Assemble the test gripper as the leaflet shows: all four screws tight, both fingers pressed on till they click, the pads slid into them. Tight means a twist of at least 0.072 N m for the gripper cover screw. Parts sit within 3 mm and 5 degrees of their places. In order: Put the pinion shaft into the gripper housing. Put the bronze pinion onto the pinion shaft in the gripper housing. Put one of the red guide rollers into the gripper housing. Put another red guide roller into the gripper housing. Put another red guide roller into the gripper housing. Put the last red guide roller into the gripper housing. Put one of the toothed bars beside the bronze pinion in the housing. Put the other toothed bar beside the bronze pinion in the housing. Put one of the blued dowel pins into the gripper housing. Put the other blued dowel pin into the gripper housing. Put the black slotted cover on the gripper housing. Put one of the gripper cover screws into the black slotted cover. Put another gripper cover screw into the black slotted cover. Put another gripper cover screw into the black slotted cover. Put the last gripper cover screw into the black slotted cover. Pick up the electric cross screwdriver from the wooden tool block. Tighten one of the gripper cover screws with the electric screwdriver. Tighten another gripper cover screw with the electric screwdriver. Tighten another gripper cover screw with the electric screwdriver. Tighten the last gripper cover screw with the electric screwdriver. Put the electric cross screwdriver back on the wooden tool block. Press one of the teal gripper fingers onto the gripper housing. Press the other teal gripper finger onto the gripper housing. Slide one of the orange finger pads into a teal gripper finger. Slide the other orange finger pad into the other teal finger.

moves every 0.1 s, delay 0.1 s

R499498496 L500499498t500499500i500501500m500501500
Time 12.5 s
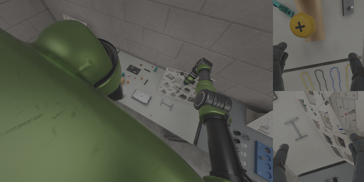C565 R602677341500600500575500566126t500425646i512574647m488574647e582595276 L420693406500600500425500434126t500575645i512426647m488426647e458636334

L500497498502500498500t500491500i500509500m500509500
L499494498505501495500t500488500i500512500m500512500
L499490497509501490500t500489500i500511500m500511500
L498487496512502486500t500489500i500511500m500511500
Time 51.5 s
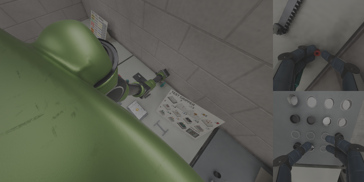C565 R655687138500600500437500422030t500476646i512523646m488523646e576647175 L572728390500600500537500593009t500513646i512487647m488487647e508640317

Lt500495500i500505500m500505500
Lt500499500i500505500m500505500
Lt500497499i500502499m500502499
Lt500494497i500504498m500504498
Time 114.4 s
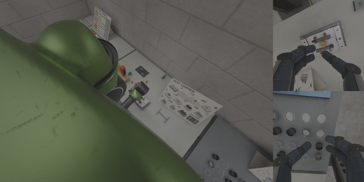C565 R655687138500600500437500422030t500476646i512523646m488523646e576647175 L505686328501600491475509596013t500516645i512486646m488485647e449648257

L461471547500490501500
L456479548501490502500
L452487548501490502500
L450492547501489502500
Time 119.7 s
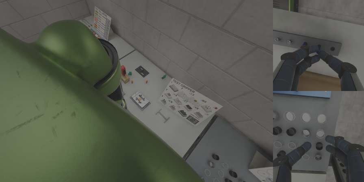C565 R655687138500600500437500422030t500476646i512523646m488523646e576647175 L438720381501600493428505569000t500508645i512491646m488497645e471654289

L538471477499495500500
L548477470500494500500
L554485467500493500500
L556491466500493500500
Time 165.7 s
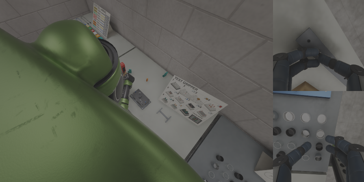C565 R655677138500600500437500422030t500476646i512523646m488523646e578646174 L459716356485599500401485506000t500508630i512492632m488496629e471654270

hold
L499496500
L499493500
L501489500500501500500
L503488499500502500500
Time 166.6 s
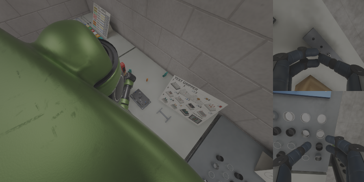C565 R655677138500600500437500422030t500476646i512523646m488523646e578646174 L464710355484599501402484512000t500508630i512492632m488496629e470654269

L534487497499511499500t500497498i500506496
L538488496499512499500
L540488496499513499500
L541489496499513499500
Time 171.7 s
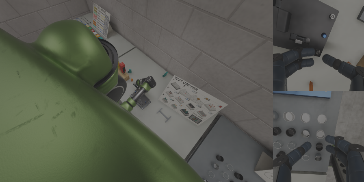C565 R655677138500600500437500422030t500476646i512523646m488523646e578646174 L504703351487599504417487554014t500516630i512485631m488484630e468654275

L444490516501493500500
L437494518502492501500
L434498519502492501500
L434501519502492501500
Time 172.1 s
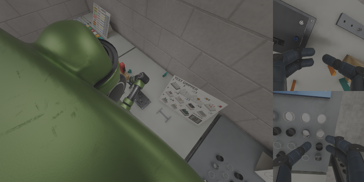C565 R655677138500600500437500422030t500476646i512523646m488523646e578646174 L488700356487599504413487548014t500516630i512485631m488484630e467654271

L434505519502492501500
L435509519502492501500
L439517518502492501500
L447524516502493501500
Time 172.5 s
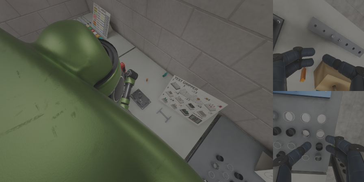C565 R655677138500600500437500422030t500476646i512523646m488523646e578646174 L463702364486599504409486538014t500516630i512485631m488484630e472654271

L461530511502495501500
L476530507502496501500
L489522503501498501500
L496511501
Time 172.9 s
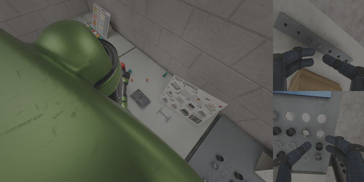C565 R655677138500600500437500422030t500476646i512523646m488523646e578646174 L450712367486599505406485532014t500516630i512485631m488484630e473654273

hold
hold
L498505499
L498509500
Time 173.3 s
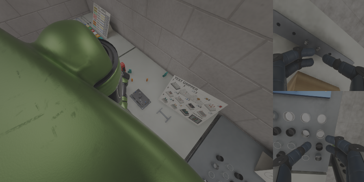C565 R655677138500600500437500422030t500476646i512523646m488523646e578646174 L450713367485599505406484531014t500516630i512485631m488484630e473654273

L498512500
L498512500
L499508500
L499504500
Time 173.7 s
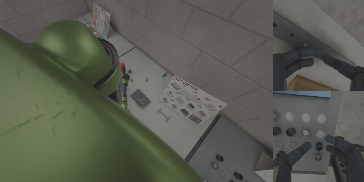C565 R655677138500600500437500422030t500476646i512523646m488523646e578646174 L449717367485599505406484531014t500516630i512485631m488484630e473654274

hold
hold
Lt500495499i500506499m500505500
hold
Lt500495500i500505500m500505500
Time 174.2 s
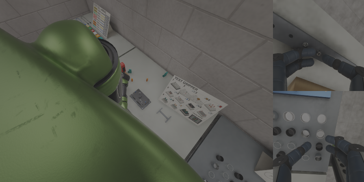C565 R655677138500600500437500422030t500476646i512523646m488523646e578646174 L449718367485599505406484531008t500513629i512489630m488487631e473654274

Lt500495500i500505500m500505500
Lt500496500i500505500m500505500
Lt500495500i500505500m500505500
Lt500499500i500501500m500502500
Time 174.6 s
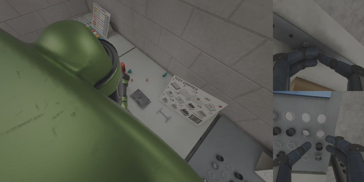C565 R655677138500600500437500422030t500476646i512523646m488523646e578646174 L449718367485599505406484531000t500509630i512492631m488493631e473654274

Lt500498498i500502498m500500499
Lt500497497i500503497m500500499
hold
Li500505498m500502500
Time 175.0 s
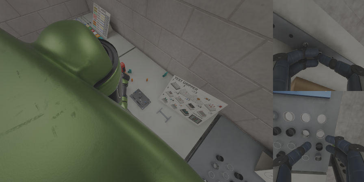C565 R655677138500600500437500422030t500476646i512523646m488523646e578646174 L449718367485599505406484531000t500508629i512492631m488493630e473654274

Lt500497499i500505498m500501500
Lt500498500i500504499
L499498500i500504498m500499500
L499497500
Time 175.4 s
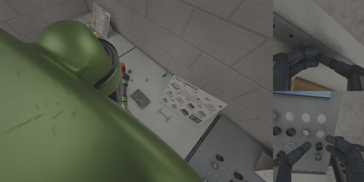C565 R655677138500600500437500422030t500476646i512523646m488523646e578646174 L449717367485599505406484531000t500508630i512492632m488494630e473654274

hold
hold
hold
L499496499
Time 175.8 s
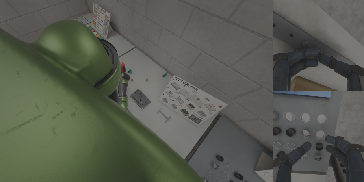C565 R655677138500600500437500422030t500476646i512523646m488523646e578646174 L449717367485599505406484531000t500508630i512492631m488493630e473654273

L499492499
L500489499500501500500
L502487499
L506485499500503500500
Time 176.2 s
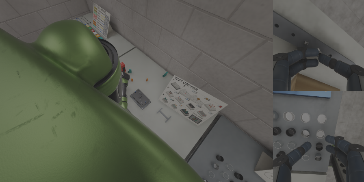C565 R655677138500600500437500422030t500476646i512523646m488523646e578646174 L450713367485599505407484532000t500508630i512492631m488493630e473654273

L512483498500505500500
L520482496499508500500
L527482495499510500500
L533484492499511500500
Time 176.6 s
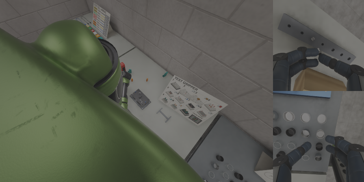C565 R655677138500600500437500422030t500476646i512523646m488523646e578646174 L456707366485599506410484540000t500508630i512492631m488493630e472654270

L537486490499512500500
L539487488499513499500
L540489487499514499500t500497498m500501500
L541490486499514499500
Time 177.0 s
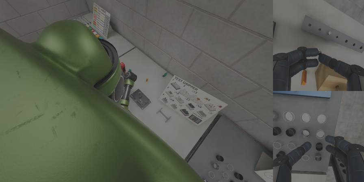C565 R655677138500600500437500422030t500476646i512523646m488523646e578646174 L468703363485599507416484552000t500508630i512492631m488493630e470654267

L541491485499514499500
L540492483499514499500t500496497i500504498
L540493482499514499500
L539494481499514500500
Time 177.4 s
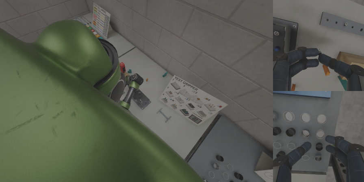C565 R655677138500600500437500422030t500476646i512523646m488523646e578646174 L485699356487599509428484567000t500508629i512492631m488494630e464653264

L539494480499514500500
L538495479499514499500
L538495478499514499500
L537496477499514499500
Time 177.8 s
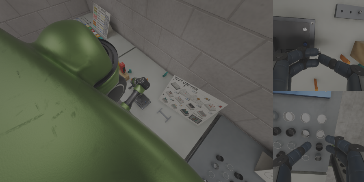C565 R655677138500600500437500422030t500476646i512523646m488523646e578646174 L499697349488599511441484579000t500508629i512491632m488494630e459652265

L537497476499514499500
L537498475499513499500
L536498473499514500500
L535499472499514500500
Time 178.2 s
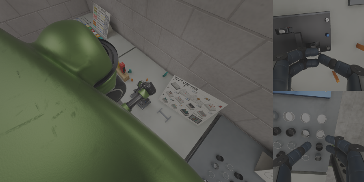C565 R655677138500600500437500422030t500476646i512523646m488523646e578646174 L513696340490599512455484588000t500508629i512491632m488494630e456652269

L534501472498514500500
L532503472498513499500
L530506473499512499500t500497499i500506497
L525510475499511500500
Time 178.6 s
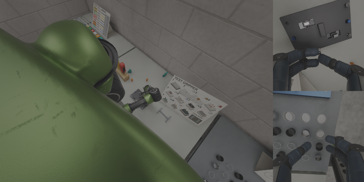C565 R655677138500600500437500422030t500476646i512523646m488523646e578646174 L525697329491599513470485594000t500508629i512491632m488494630e455653274

L520512479499510500500
L513514485499507500500
L507515491499505499500t500498499i500505497
L503511495
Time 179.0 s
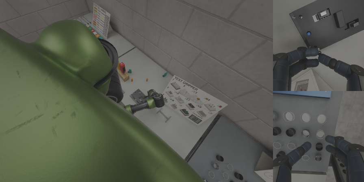C565 R655677138500600500437500422030t500476646i512523646m488523646e578646174 L531702323492599513479486597000t500508630i512492632m488494630e455653276

Li500504497
hold
Li500504498
hold
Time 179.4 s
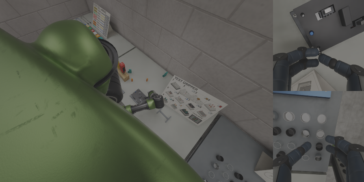C565 R655677138500600500437500422030t500476646i512523646m488523646e578646174 L531703323493599513480486597000t500508630i512492631m488494630e455653276

hold
L498500501501500498500
L498500500501500497500
L497500500502500496500
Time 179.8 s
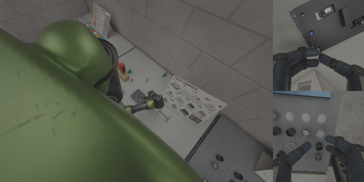C565 R655677138500600500437500422030t500476646i512523646m488523646e578646174 L531703323494599513480486597000t500508630i512492631m488494630e454653276

L497499500502500495500
L497499500502501495500
L498499500502500495500
L498500500502500495500
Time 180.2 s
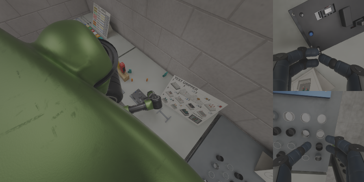C565 R655677138500600500437500422030t500476646i512523646m488523646e578646174 L531703323500599516480485597000t500508630i512492631m488494630e451652275

L497500500502500495500
L497500500502500495500
L497500500502500495500
L497500500502500495500
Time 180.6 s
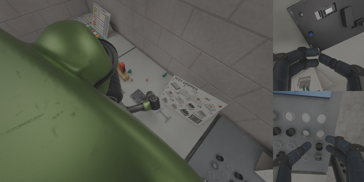C565 R655677138500600500437500422030t500476646i512523646m488523646e578646174 L530703323506598518478484596000t500508630i512492631m488494630e447651275

L498499500502500495500
L497499500502500495500
L497500500502500495500
L497500500502500495500
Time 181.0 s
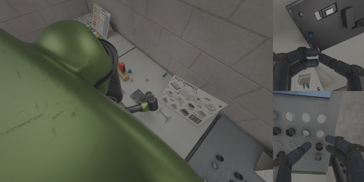C565 R655677138500600500437500422030t500476646i512523646m488523646e578646174 L530703323512597521478482596000t500508630i512492631m488494630e444650274

L498500500501500495500
L498500500
hold
hold
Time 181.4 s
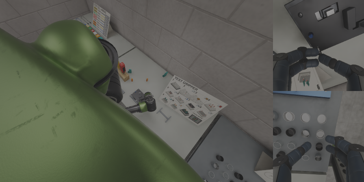C565 R655677138500600500437500422030t500476646i512523646m488523646e578646174 L530703323516596522477482596000t500508630i512492631m488494630e441649273

L499502500501500500500
L499504500
L499506500
L499506500
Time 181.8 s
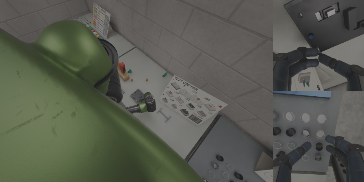C565 R655677138500600500437500422030t500476646i512523646m488523646e578646174 L530704323516596522477482596000t500508630i512492631m488494630e441649274

L499506500
L498505500
Lt500497498i500503499
hold
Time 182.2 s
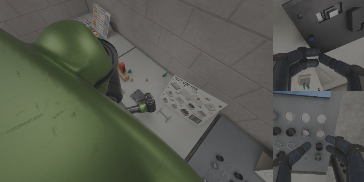C565 R655677138500600500437500422030t500476646i512523646m488523646e578646174 L530706323516596522477482596000t500508630i512493631m488494630e441649274

hold
L499500500t500498498
Lt500499500i500501500
Lt500501500i500499500m500499500
Lt500502500i500498500m500497500
Lt500504500i500496500m500496500
Lt500507500i500493500m500493500
Li500493500m500493501
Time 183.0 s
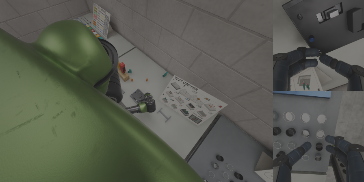C565 R655677138500600500437500422030t500476646i512523646m488523646e578646174 L530706323516596522477482596005t500512630i512490631m488491630e441649274

hold
hold
Lt500500499
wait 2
L498491502500499500500t500501500m500499500
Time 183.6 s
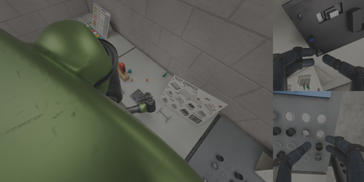C565 R655677138500600500437500422030t500476646i512523646m488523646e578646174 L530706323516596522477482596013t500516629i512485631m488485631e441649274

L495482504500496500500
L487476513499491501500
L478478522499486502500
L469483530499482503500
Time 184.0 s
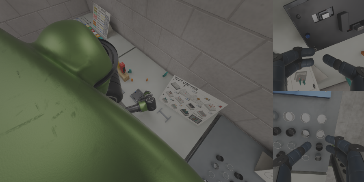C565 R655677138500600500437500422030t500476646i512523646m488523646e578646174 L526699326513596523468482593015t500517629i512485631m488485631e442649271

L463489534499479503500
L459494535498478503500
L457498534498477503500
L455501531498477503500
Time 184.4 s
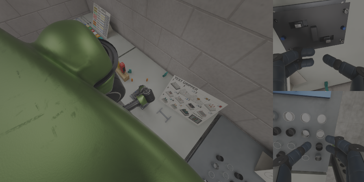C565 R655677138500600500437500422030t500476646i512523646m488523646e578646174 L513696338504597522446483582015t500517629i512485631m488485631e448650265

L454503530498477503500
L453504528498477503500
L452505527498477503500
L451506525497477503500
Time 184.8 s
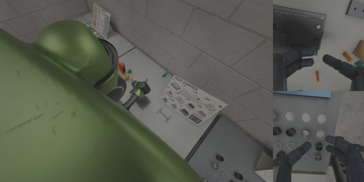C565 R655677138500600500437500422030t500476646i512523646m488523646e578646174 L496697349495598519425484565015t500517629i512485631m488485631e456651261

L450508523497478503500
L449509521497478503500
L448510519497477502500
L447511517497477502500
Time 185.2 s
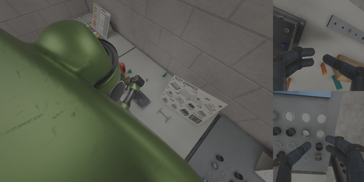C565 R655677138500600500437500422030t500476646i512523646m488523646e578646174 L481700355489598513413484546015t500517629i512485631m488485631e463652262

L447514515497477502500
L448518513497478502500
L451522511497479501500
L461526507497482501500
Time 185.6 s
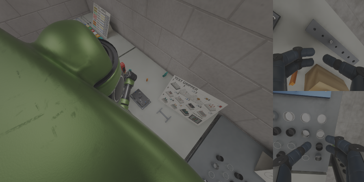C565 R655677138500600500437500422030t500476646i512523646m488523646e578646174 L463705360485599506403484521015t500517629i512485631m488485631e470654268

L473526504498487501500
L486519501499492501500
hold
L498502500
